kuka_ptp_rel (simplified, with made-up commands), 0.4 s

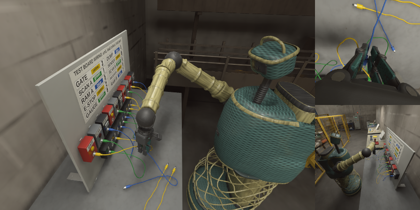R joints 121 4 73 94 -63 -76 107, 646 229 160, 7 -2 -100, 42 91 1, 12. Torso joints 486. Base. Camera 539 746 831, 6 -81 -58, -100 -10 2

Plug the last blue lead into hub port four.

PTP_REL {A1 3.63, A2 12.06, A3 3.04, A4 7.65, A5 1.31, A6 -4.89, A7 -12.04}
GRIP(0.5)
SET_torso({t1 1.1})
